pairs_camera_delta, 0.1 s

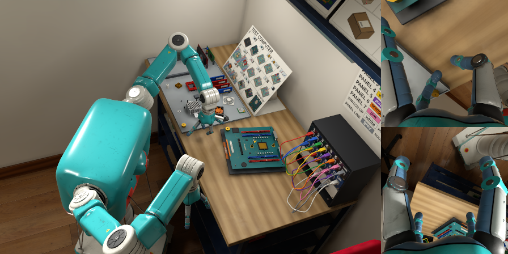R -13 269 1227, -5 68 73, -3 -73 68, 126, tips 0 -73 123, 72 0 123, 0 72 123, -72 0 123. L 72 14 1718, -5 68 73, 45 67 -59, 24, tips 0 22 121, 93 0 111, 0 -15 120, -93 0 111. Base. Camera 1326, 5 -68 -73

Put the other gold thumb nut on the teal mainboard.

R: position x=+0 y=+0 z=+0 ring ring_x=+0 ring_y=+0 ring_z=+0 | L: position x=+0 y=+0 z=+0 rotation rx=+0.0 ry=+0.0 rz=+0.1 grip=+4 thumb thumb_x=+0 thumb_y=+0 thumb_z=+1 index index_x=+3 index_y=+0 index_z=-3 middle middle_x=+0 middle_y=-1 middle_z=+1 ring ring_x=-3 ring_y=+0 ring_z=-3 | base forward=-1 left=+0 turn_left=+0.0
